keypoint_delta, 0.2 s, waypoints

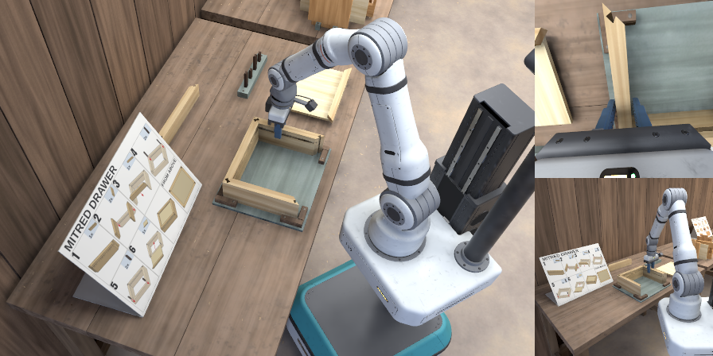R 74 1230 1070, 0 100 0, -32 0 -95, 30. Base. Camera 1303, 2 81 59, 100 -3 0

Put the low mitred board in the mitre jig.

R499440501502500498502500498 B500500500
